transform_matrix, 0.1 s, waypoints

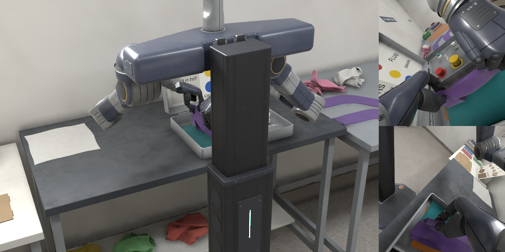R 306 -148 84, 0 -11 -99, -1 99 -11, 0, tips 16 37 125, 24 48 125, 8 49 127, -10 43 56, -22 42 51. L 465 -144 91, 0 -11 -99, -2 99 -11, 0, tips 15 -45 122, 23 -56 125, 6 -58 123, -11 -43 56, -22 -42 51. Base. Camera -1145 629 924, 81 -38 -45, -44 -90 -3
right matrix: -1.000 -0.013 -0.002 0.306 -0.013 0.994 -0.111 -0.148 0.003 -0.111 -0.994 0.084; gripper: 0.000; thumb: 0.016 0.037 0.125; index: 0.024 0.048 0.125; middle: 0.008 0.049 0.127; ring: -0.010 0.043 0.056; little: -0.022 0.042 0.051
left matrix: -1.000 -0.020 0.002 0.465 -0.020 0.994 -0.110 -0.144 0.000 -0.110 -0.994 0.091; gripper: 0.000; thumb: 0.015 -0.045 0.122; index: 0.023 -0.056 0.125; middle: 0.006 -0.058 0.123; ring: -0.011 -0.043 0.056; little: -0.022 -0.042 0.051
base: 0.000 0.000 0.000

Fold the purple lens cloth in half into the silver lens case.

right matrix: -1.000 -0.020 0.006 0.306 -0.021 0.991 -0.130 -0.144 -0.003 -0.130 -0.992 0.080; thumb: 0.017 0.060 0.116; index: 0.021 0.038 0.120; middle: 0.005 0.038 0.120; ring: -0.011 0.043 0.056
left matrix: -1.000 -0.021 0.003 0.465 -0.021 0.990 -0.138 -0.140 -0.001 -0.138 -0.990 0.087; gripper: 0.001; thumb: 0.017 -0.055 0.118; index: 0.022 -0.049 0.122; middle: 0.006 -0.055 0.122; little: -0.021 -0.040 0.052
